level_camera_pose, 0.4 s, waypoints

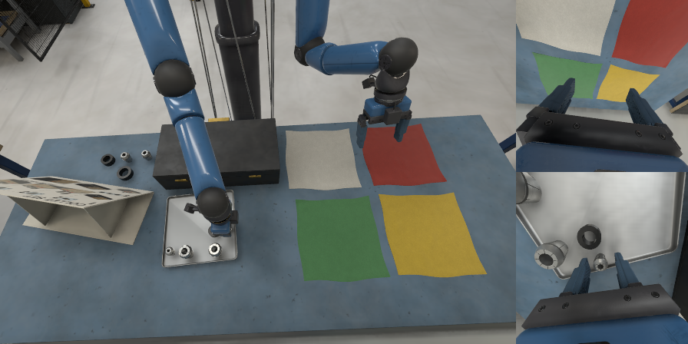R -129 751 193, -1 100 0, 0 0 100, 46. L 323 560 388, 14 94 -31, 99 -11 10, 94. Base. Camera 788, -3 89 46, 100 4 0
R468688298499600500500500600046 L581640347514594469599489510094 B500500500

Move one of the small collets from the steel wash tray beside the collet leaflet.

R468689298500600500500500600006
